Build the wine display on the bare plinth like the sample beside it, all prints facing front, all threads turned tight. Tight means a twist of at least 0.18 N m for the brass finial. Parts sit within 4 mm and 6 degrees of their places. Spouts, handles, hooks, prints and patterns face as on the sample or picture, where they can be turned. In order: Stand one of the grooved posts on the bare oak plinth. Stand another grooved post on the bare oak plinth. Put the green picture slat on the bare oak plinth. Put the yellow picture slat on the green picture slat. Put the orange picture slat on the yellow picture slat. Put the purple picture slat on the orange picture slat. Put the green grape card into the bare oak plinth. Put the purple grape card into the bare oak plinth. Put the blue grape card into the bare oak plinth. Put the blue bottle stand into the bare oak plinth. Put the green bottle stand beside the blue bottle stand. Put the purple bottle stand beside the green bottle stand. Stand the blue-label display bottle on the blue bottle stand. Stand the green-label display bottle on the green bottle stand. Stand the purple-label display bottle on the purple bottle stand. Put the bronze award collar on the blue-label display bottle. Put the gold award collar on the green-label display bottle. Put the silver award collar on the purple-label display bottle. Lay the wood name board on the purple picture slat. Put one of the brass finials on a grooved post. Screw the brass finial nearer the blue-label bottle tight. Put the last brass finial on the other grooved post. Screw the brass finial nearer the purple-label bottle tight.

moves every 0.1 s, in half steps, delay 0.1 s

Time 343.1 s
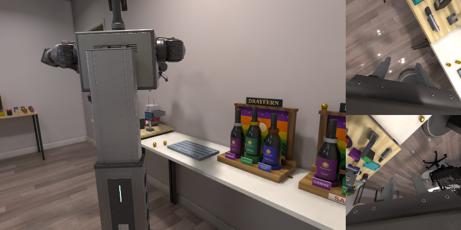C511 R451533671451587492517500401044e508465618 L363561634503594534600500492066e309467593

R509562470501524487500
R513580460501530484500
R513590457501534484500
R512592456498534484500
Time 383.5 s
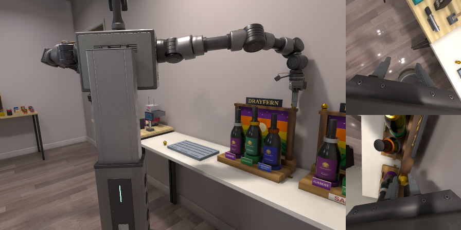C511 R653546514500600500542500591025e595463503 L363561634503594534600500492066e309468593

hold
R501500501501500501500
R501500501501498501510
R499500501500486500508
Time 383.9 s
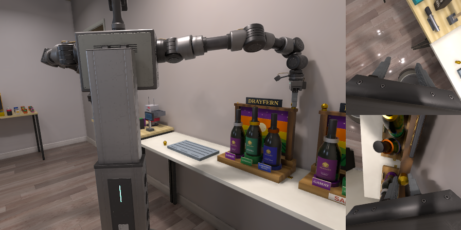C511 R654546514500600500541500591025e595463504 L363561634503594534600500492066e309468593

R499500501501468499500
R499498499503438500500
R500498497501412501500e497472503
R500500500500400500500
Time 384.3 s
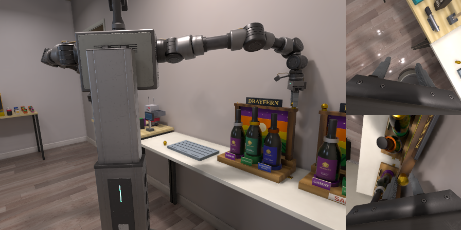C511 R653546514500600501502499600033e594460503 L363561634502594534600500492066e309468593

R499500501500394500500
R499498501501394499500
R500500500500394500500
R500500497500396500500
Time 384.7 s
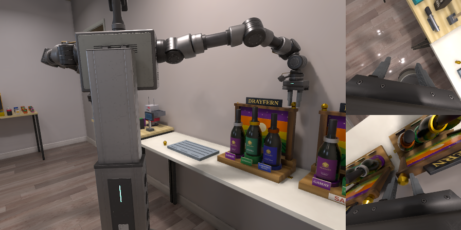C511 R653546515500600501440499580033e594454505 L363561634503594534600500492066e309468593

R500500500500396500500
R500498500501396499500
R500498500501396499500
R500498500501394499500
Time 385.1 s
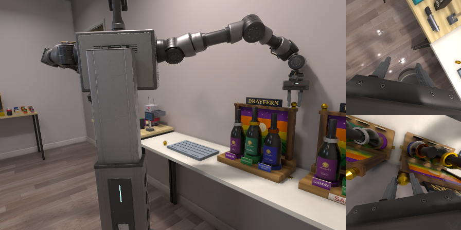C511 R653546515499600500402499517033e593450506 L363561634502594534600500492066e309468593

R499500501500394500500
R500500500499394499500
R500500500501396499500
R500500500501398499500
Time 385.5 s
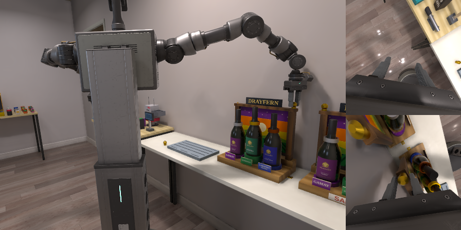C511 R653546515500600500423500437033e593446510 L363561634502594534600500492066e309468593

R499500499500404500500
R499498499500438500500
R500500500500474500500
hold
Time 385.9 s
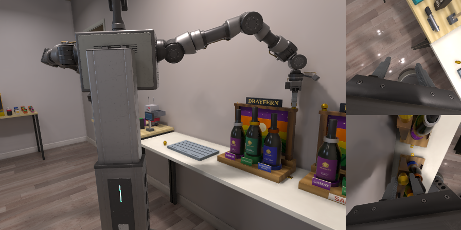C511 R653546515500600500459500409033e592444512 L363561634503594534600500492066e309468593

R500500500
R500498500500504500492
R500498500500514500500
R500500500500532500500
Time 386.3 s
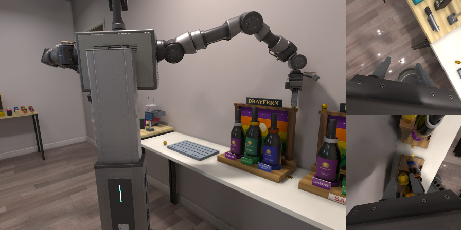C511 R653546515500600500456500410026e593444512 L363561634503594534600500492066e309468593

R500502500500562500492
R500502500500588500500
R500502500500602500500
R500502500500604500500
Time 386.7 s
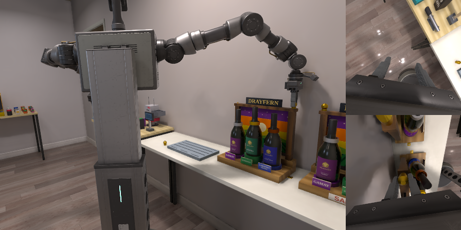C511 R653546515500600500420500439025e593447509 L363561634503594534600500492066e309468593

R500502500500606500500
R500502500500608500500
R500502500500606500500
R500502500500606500500
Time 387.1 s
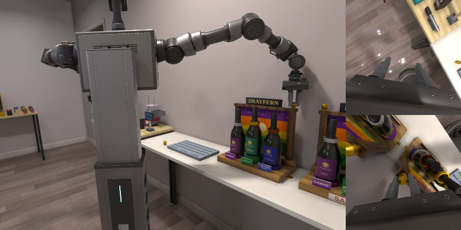C511 R653546515500600500402500520025e593451506 L363561634503594534600500492066e309468593

R500502500500606500500
R500502500500610500500
R500502500501610501500
R500502500501608501500
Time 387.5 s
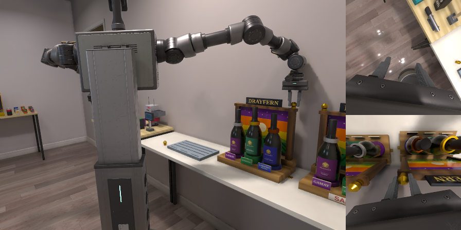C511 R653546515500600500434500575026e594456504 L363561634503594534600500492066e309468593

R499502499500610500500
R499502499499610501500
R500502500501608501500
R501502501501602501500
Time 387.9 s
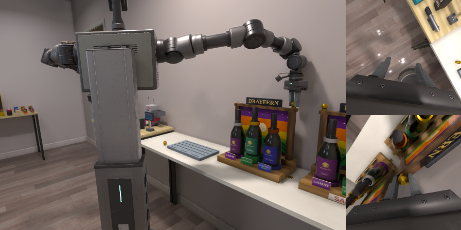C511 R653546514500600500504500600026e594461503 L363561634503594534600500492066e309468593

R500502500500568500500
hold
hold
hold
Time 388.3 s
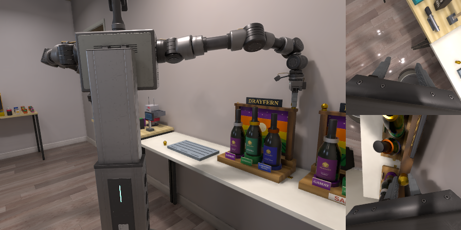C511 R653546515500600500541500591025e594462503 L363561634503594534600500492066e309468593

R500502500500498500500
R500502500500496500500
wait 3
R500502500500496500519
hold
hold
